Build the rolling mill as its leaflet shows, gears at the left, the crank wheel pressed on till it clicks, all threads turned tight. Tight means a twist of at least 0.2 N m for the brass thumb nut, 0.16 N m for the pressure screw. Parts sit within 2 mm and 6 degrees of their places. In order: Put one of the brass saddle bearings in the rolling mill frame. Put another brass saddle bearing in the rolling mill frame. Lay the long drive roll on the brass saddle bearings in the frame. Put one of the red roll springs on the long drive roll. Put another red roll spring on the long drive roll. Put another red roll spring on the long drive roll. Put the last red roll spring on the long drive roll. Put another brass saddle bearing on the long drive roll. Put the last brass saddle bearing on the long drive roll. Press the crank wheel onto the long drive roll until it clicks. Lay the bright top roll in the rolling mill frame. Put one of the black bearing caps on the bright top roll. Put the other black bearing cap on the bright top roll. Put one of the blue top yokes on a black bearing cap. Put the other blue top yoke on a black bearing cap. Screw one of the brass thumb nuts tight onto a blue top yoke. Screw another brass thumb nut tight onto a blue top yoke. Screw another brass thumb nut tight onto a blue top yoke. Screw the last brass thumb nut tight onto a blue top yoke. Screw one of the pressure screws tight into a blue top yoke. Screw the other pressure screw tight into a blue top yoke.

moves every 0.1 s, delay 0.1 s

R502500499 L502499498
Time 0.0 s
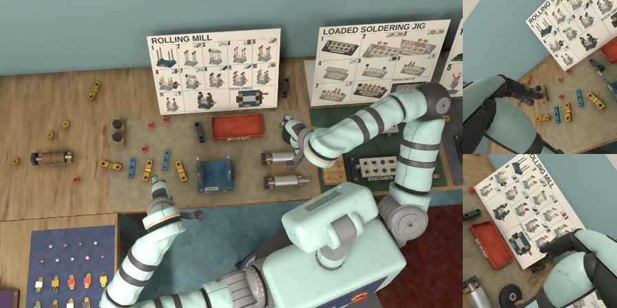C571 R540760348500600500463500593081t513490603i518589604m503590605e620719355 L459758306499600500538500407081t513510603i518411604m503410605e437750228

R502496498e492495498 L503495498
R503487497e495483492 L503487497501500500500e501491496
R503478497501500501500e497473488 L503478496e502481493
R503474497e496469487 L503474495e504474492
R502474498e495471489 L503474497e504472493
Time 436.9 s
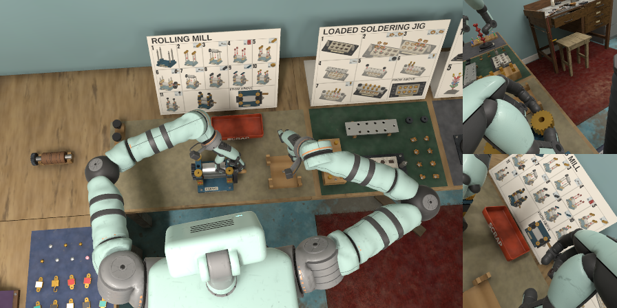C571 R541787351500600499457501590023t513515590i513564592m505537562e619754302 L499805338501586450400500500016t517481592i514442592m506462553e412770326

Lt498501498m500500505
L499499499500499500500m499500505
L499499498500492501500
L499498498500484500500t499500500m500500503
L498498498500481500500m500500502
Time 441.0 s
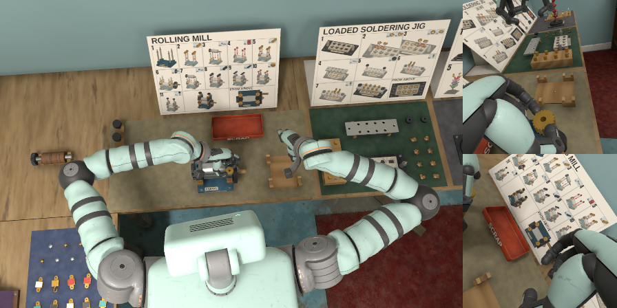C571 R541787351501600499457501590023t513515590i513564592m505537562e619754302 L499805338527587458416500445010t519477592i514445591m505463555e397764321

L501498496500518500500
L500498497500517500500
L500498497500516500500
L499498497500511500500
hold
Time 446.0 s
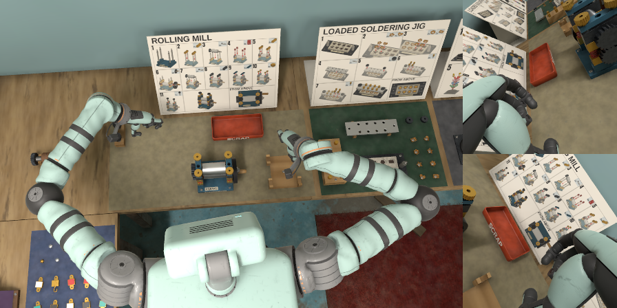C571 R541787351500600499457501590023t513515590i513564592m505537562e619754302 L431807373506599484409499460029t513489591i513433591m505463562e378763306

L456510521507492504500
L458509521507492503500
L461509520506493503500
L469507515505494503500
L479504510504496502500
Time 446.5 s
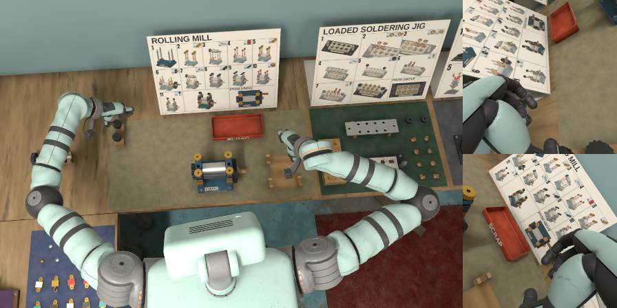C571 R541787351501600499457501590023t513515590i513564592m505537562e619754302 L407813385502600496415500447029t513489591i513433591m505463562e378766304

L490501505
L498499501501499501500
hold
hold
hold
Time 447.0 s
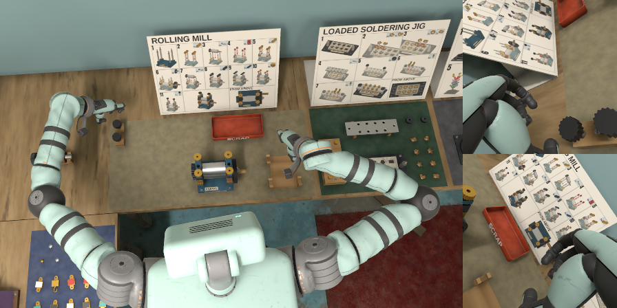C571 R541787351501600499457501590023t513515590i513564592m505537562e619754302 L401815388500600500418500443029t513489591i513433591m505463562e379766305

hold
L501498499
L502497499
hold
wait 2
L501509496
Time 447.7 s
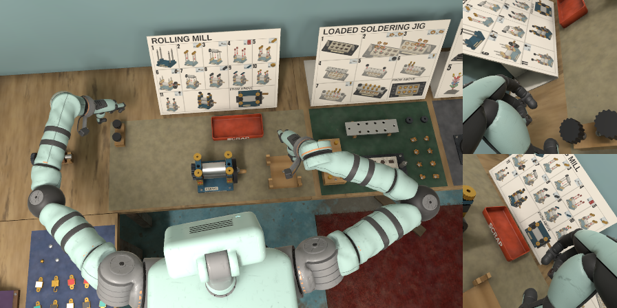C571 R541787351501600499457501590023t513515590i513564592m505537562e619754302 L402814388500600500418500443029t513489591i513433591m505463562e379766305

L501519494
L501521494
L501519496e502508500
L501517498
L501513499
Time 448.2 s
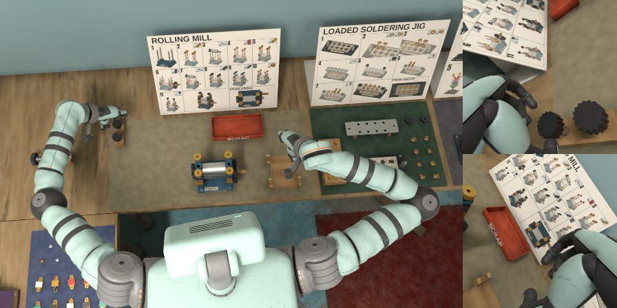C571 R541787351501600499457501590023t513515590i513564592m505537562e619754302 L402824387500600500418500443029t513489591i513433591m505463562e379770304

L501506499
L500501498
hold
Lt500497500i500503500
Lt500495500i500505500
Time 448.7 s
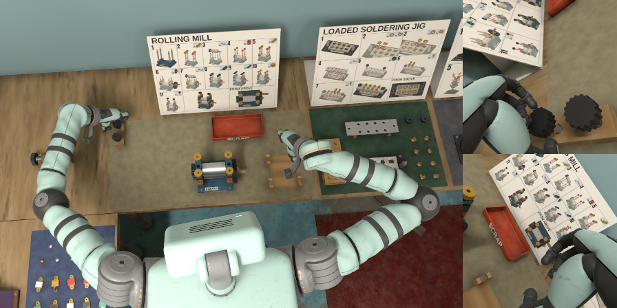C571 R541787351501600499457501590023t513515590i513564592m505537562e619754302 L402828387500600500418500443029t513489591i513433591m505463562e379772304

Lt501495500
Lt501496500i501505500
L500498499i501505500
Li500505500
Lt500499500i500505500
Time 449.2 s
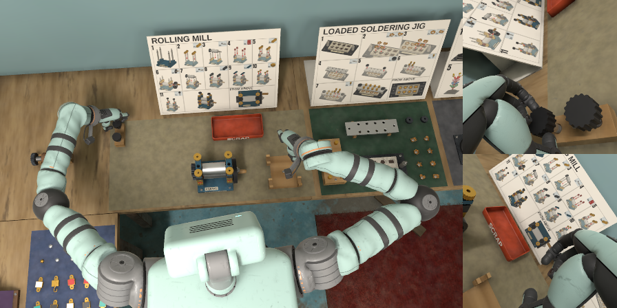C571 R541787351501600499457501590023t513515590i513564592m505537562e619754302 L402827387500600500418500443019t514483591i514440592m505463562e379772304

Lt500498500i500505500
Lt500499500i500501500
Lt500496498i500503498m500500499
Lt500492497i501507496m500500497
Lt501490497i502510495
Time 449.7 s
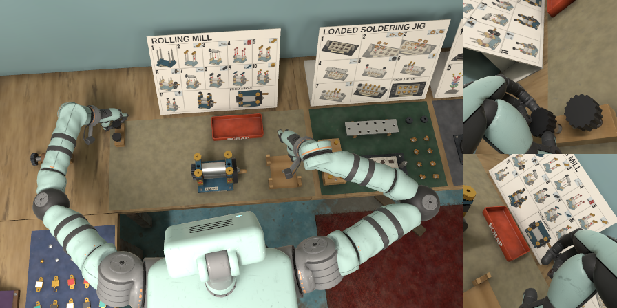C571 R541787351501600499457501590023t513515590i513564592m505537562e619754302 L402827387500600500418500443016t514481590i514443591m505463562e379772304

Lm500500497
Lt501490497i502512495m500500497
hold
Lm500500497
hold
L500496499
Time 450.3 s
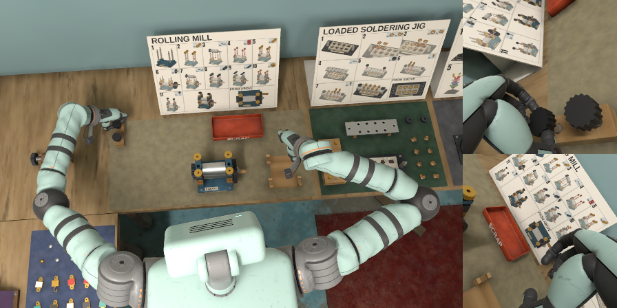C571 R541787351501600499457501590023t513515590i513564592m505537562e619754302 L402828387500600500418500443015t514480591i514443591m505463557e379772304

L500485499m500500498
L501473499
L501465499
L502463498m500499498
L510468494
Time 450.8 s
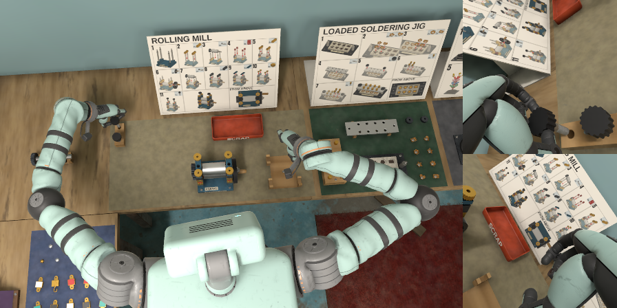C571 R541787351501600499457501590023t513515590i513564592m505537562e619754302 L402818387500600500418500443015t514480591i514443591m505463554e377768303

L519475490500499500500
L531480486500497500500
L540482482500496500500e494486495
L544482479500497499500
L546483478500497499500
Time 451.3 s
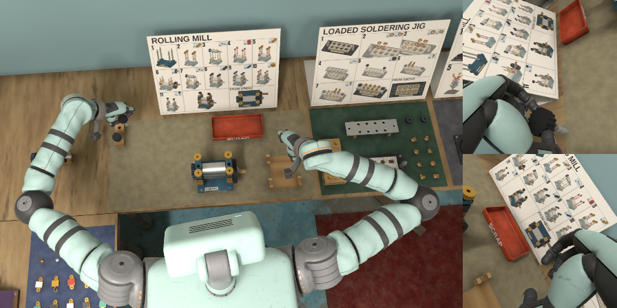C571 R541787351501600499457501590023t513515590i513564592m505537562e619754302 L415805381499600500420500440015t514480591i514443591m505462552e373760300

L546483479500496500500
L546483479500496500500
L546483479499497499500
L546483479499497499500
L545483479500497499500
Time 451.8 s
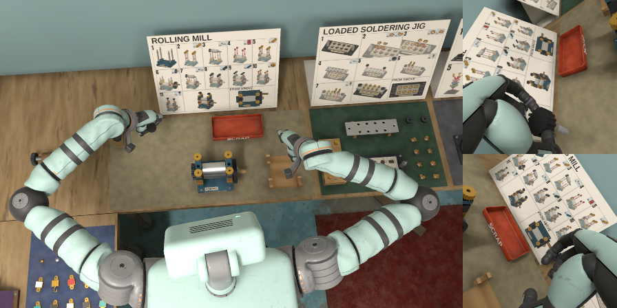C571 R541787351501600499457501590023t513515590i513564592m505537562e619754302 L441796370499600500424500435015t514480591i514443591m505462552e374753301

L545483479500496499500
L546484478499496500500
L547486478500497500500
L547491478500496499500
L547495478500496499500
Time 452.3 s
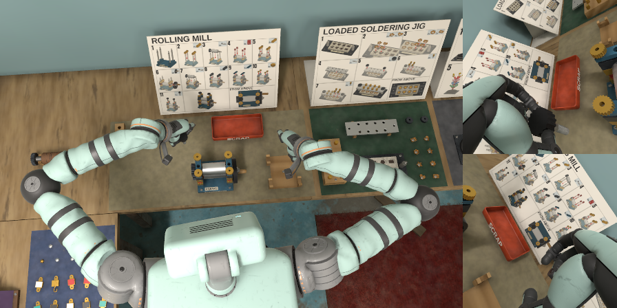C571 R541787351501600499457501590023t513515590i513564592m505537562e619754302 L466788359499600500429500430015t514480591i514443591m505462552e383748312

L547497478500496500500
L546498478500496500500
L541500480500497499500
L534502483500497499500
L522507489
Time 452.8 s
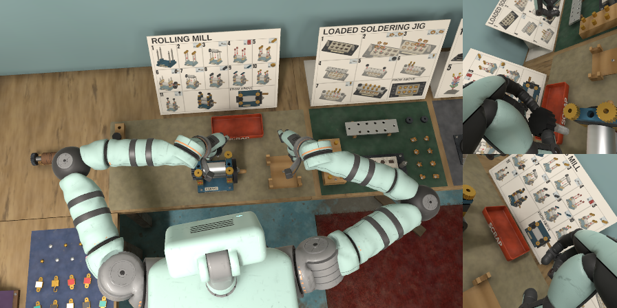C571 R541787351501600499457501590023t513515590i513564592m505537562e619754302 L492788348499600500434500424015t514480591i514443591m505462552e402744325

L510512494
L502509497
hold
hold
hold
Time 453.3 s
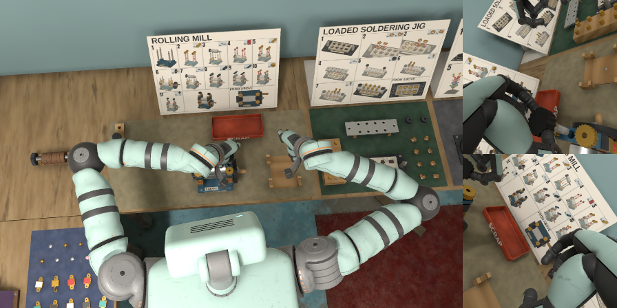C571 R541787351500600499457501590023t513515590i513564592m505537562e619754302 L498792345500600500436500423015t514480591i514443591m505462552e409747328

hold
hold
hold
L498499499
hold
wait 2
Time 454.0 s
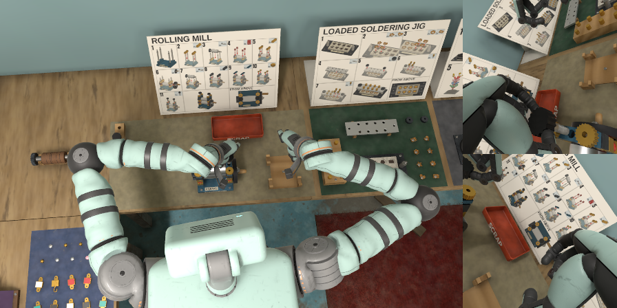C571 R541787351500600499457501590023t513515590i513564592m505537562e619754302 L498792346500600500436500423015t514480591i514443591m505462552e408747328

L499501498498499500500
L498503498497499501500
L498503499
L499503499499500500500
L499503498
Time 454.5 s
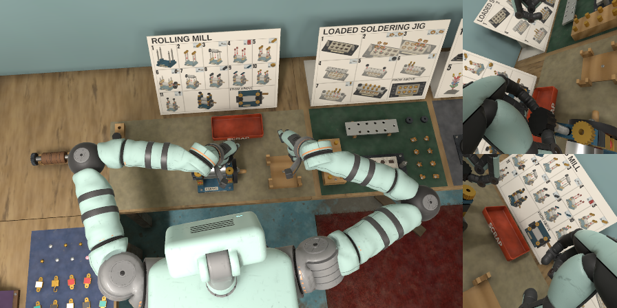C571 R541787351500600499457501590023t513515590i513564592m505537562e619754302 L498794345499600497436497423015t514480591i514443591m505462552e408747328

L499502498500504500500
L500501498500524499500
L499500498499544498500
L499500499499553498500
L499500499500555498500
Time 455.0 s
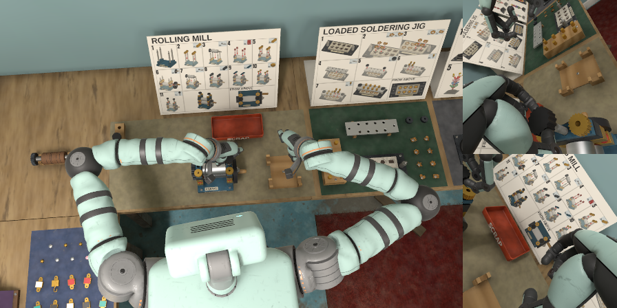C571 R541787351500600499457501590023t513515590i513564592m505537562e619754302 L498795345498600496409497458015t515480590i514442591m505462552e405752326

L499500499500555497500e516524504
L499499498499551497500t499491497
L499497498499532498500
L499495499500512499500
hold
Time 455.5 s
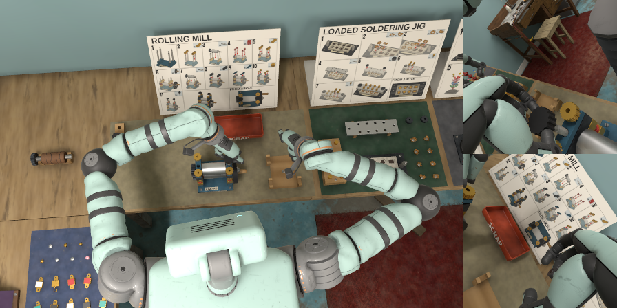C571 R541787351500600499457501590023t513515590i513564592m505537562e619754302 L498795345499600496407501537015t514480590i514442592m505462552e412761328

hold
L499496499
hold
Lt500493498i502510496
L499498499t500498499i501504499
L499499499t500501500i500499500
Lt500502500
L498499498t499502500i499498500
L495499497502500500500t499503500i499498500
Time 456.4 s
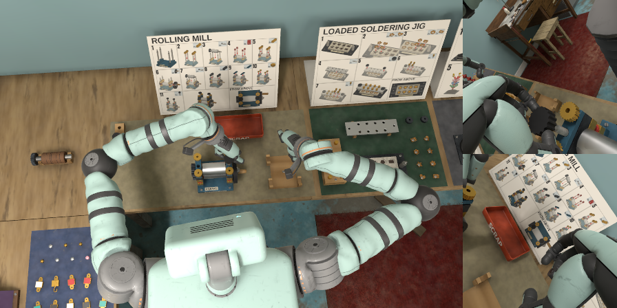C571 R541787351500600499457501590023t513515590i513564592m505537562e619754302 L498795345499600497407501537017t514481591i514441593m505462552e412761328

L490499495503500499500
L483499491502500499500t500501500i500499499
L482500488
L502499486
L524499487m500501502
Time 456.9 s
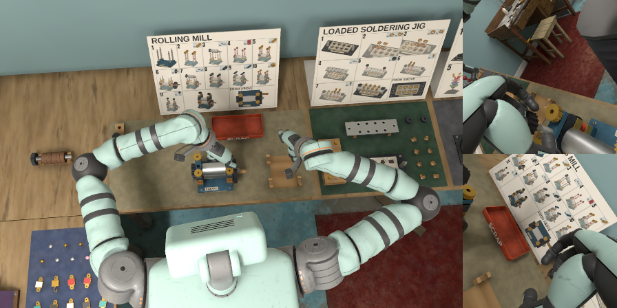C571 R541787351500600499457501590023t513515590i513564592m505537562e619754302 L493795341500600500407500537021t514483591i513438592m505462552e406762326

L522499501m500501505
L510499517m500501507
L509499521t500499500m500501506
L513499520m500500504
L498500519t494495498
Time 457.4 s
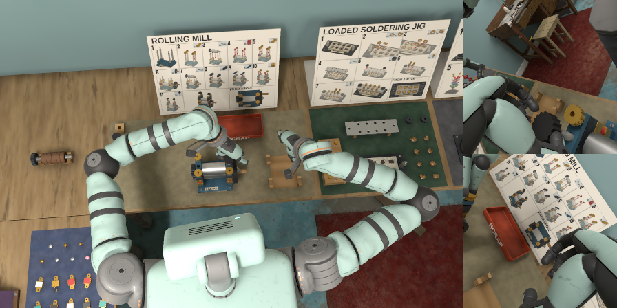C571 R540787350501600499457501590023t513515590i513564592m505537562e619754302 L501795346500600500407500537024t520488592i514438592m505464560e414761329

L480500513t494493497
L480499496t498497499i500501500m500500501
L488498479t499500500m500500501
L486498476m500500501
L483499478t501501500i501506498
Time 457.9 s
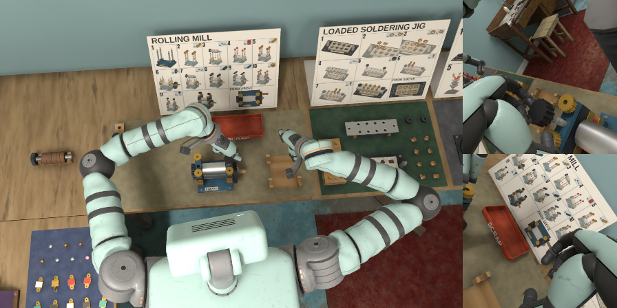C571 R542787351500600499457501590023t513515590i513564592m505537562e619754302 L496796346500600500407500537021t513482590i513433593m505464561e410762328

L501499481i502508498
L523499486i501505499
L522500502i500501500
L511499517i499499500
L511499521m500500501
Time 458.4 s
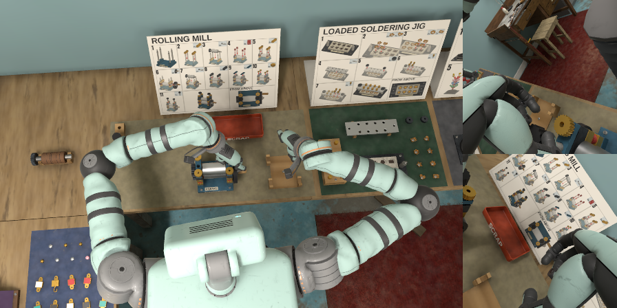C571 R541787351500600499457501590023t513515590i513564592m505537562e619754302 L500796341500600499407500537019t517483590i514440591m505463562e411762328

L513499520
L498500519t491495498
L481500514t493494497
L481499496t498498499
L488498479
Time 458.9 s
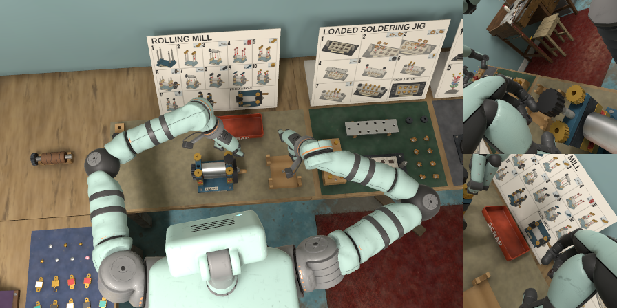C571 R542787351500600499457501590023t513515590i513564592m505537562e619754302 L497796351500600499407500537018t513482590i514439591m505463563e413762329

L486499475t501501501
L480499479
L484499489i501508499
L493499497
Li500501500
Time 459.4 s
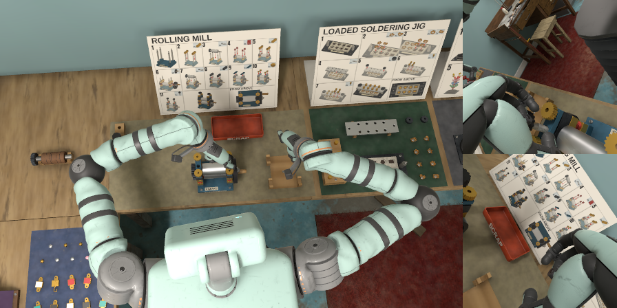C571 R541787350501600499457501590023t513515590i513564592m505537562e619754302 L491796341500600500407500537019t513483591i514439591m505463563e404762325

L501499499i500499500
L503499497
L516499491
L529498488
L522498501
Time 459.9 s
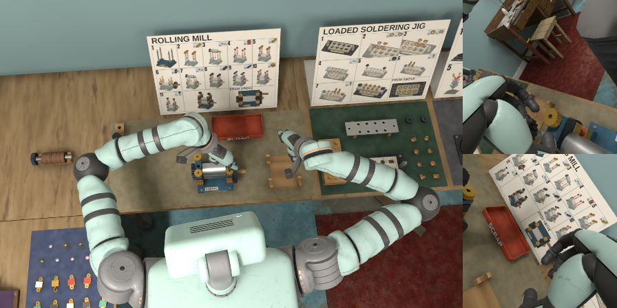C571 R541787351501600499457501590023t513515590i513564592m505537562e619754302 L496796340500600500407500537019t513482591i514439591m505463563e407762326

L509499517
L509499521
L513500521t495499500
L499501520t491495498
L481501514t492494497
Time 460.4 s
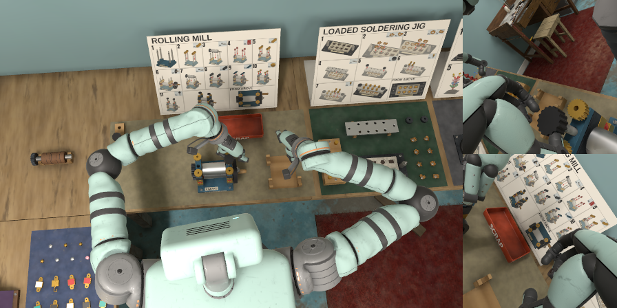C571 R540787351501600499457501590023t513515590i513564592m505537562e619755303 L501796348500600499407500537022t517485592i514439591m505463563e416762329

L480499496t497498499
L488497479
L486498475t501501501
L483499478
L501499482i501508498
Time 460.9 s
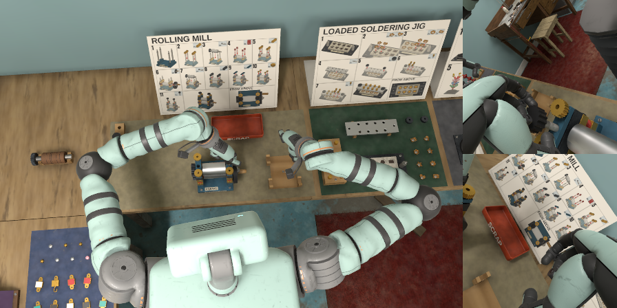C571 R541787350500600499457501590023t513515590i513564592m505537562e619754302 L494796343500600500407500537021t513482591i513433593m505463563e408763327

L523499486
L523499502i500501500
L511499517
L510499520
L513500520i500499500
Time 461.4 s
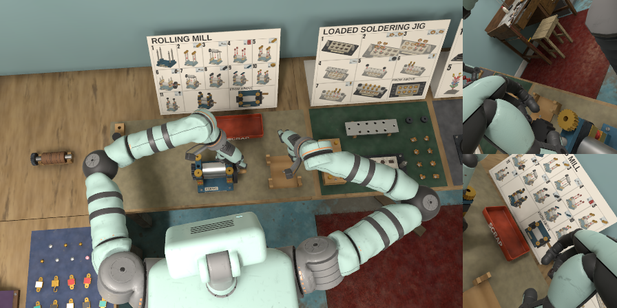C571 R541787350500600499457501590023t513515590i513564592m505537562e619754302 L500796343500600500407500537022t520486592i514440591m505463563e412762328

L498501519t494494498
L480500513t494494497
L480498496t498498499
L488498479t499500500
L486499475t501501500
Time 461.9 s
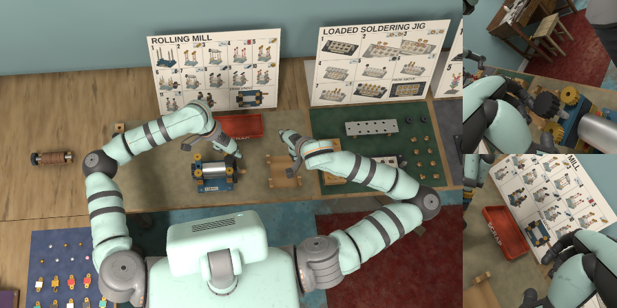C571 R542787351500600499457501590023t513515590i513564592m505537562e619754302 L497797348500600500407500537020t512482590i513435592m505463563e412763328

L483499478t501501500i501506499
L501499482i501508498
L523499486
L523499502i500501500
L511499517i500499500
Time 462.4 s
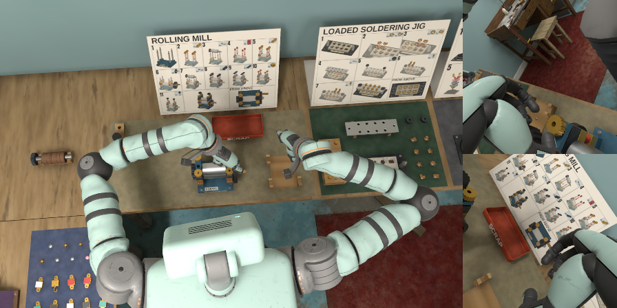C571 R541787351501600499457501590023t513515590i513564592m505537562e619754302 L499797339500600500407500537019t514483590i514440591m505463563e409763327

L510499520i500499501
L516500519t495497500
L516501512
Lt493493497
Lt496494498
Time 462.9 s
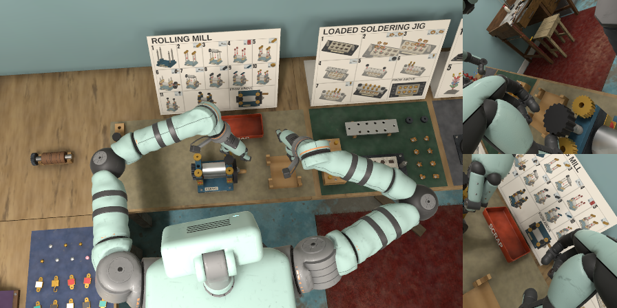C571 R540787351501600499457501590023t513515590i513564592m505537562e619755303 L504797348500600499407500537020t515484591i514439592m505463563e418763330

Lt499499499
hold
Lt502502501
L497499501
L497499500
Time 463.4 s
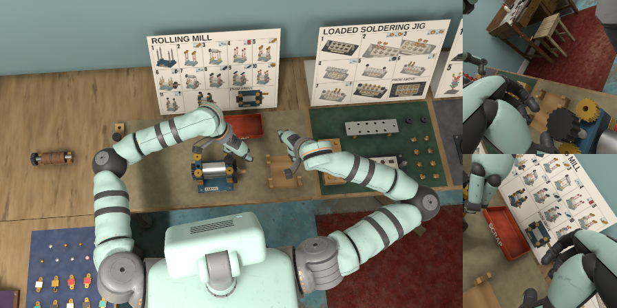C571 R541787351501600499457501590023t513515590i513564592m505537562e619754302 L505797348500600500407500537018t513481590i514439592m505463563e419763330

hold
hold
hold
hold
L481499506
L467499510
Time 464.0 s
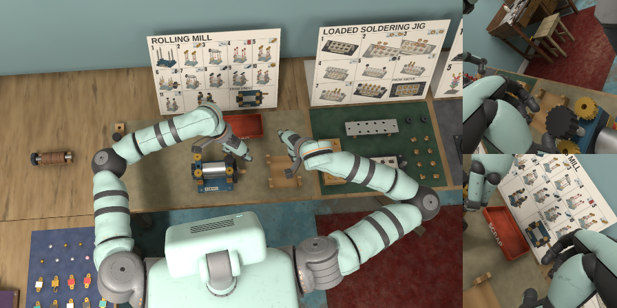C571 R541787351500600499457501590023t513515590i513564592m505537562e619754302 L504797348500600500407500537019t513482591i514439592m505463563e418763330

L475499497
L489499481
L489500473
L483500474i501509498
L499500479i502512497
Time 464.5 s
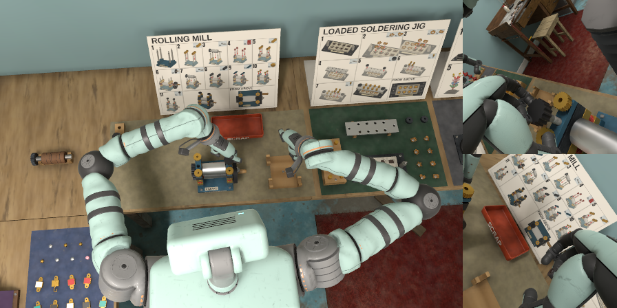C571 R542787351500600499457501590023t513515590i513564592m505537562e619754302 L495797345500600500407500536023t514483591i512430593m505463563e407763326

L522500486i501507498
L523500503i500501500
L512499518i500498501
L511499520
L513498518t497498499
